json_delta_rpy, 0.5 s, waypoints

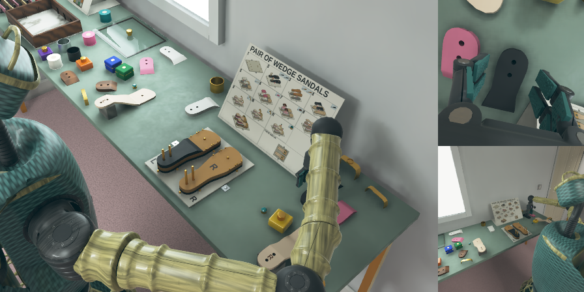R 757 -390 60, 0 0 -100, -9 100 0, 75. Base. Camera -60 -898 1138, 46 54 -70, 76 -65 0

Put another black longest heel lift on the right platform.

{"arm": {"position": {"x": 1.4, "y": 0.9, "z": -42.3}}}
